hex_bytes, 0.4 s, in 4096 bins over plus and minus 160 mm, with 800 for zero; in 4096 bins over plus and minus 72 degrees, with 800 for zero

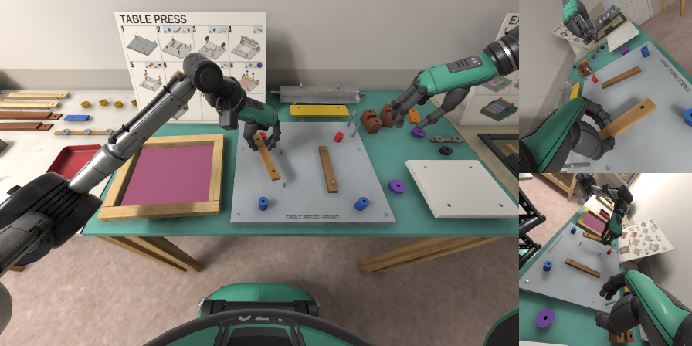R 338 281 336, 0 100 1, -97 0 25, 29, tips 15 25 124, 24 69 125, 7 69 125, -10 41 65, -21 39 59. L 6 362 339, -1 100 -1, -95 -1 -31, 17, tips 14 -30 124, 23 -63 125, 6 -62 125, -10 -42 56, -22 -42 51. Base. Head 0 46. Camera 440, 0 82 57, 100 0 0

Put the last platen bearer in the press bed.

800800800800800800B358008008008008008008008008008008008008008008008CF5C08A98048069B0FA0800800800800800800800800800800800800800800800800800800800800
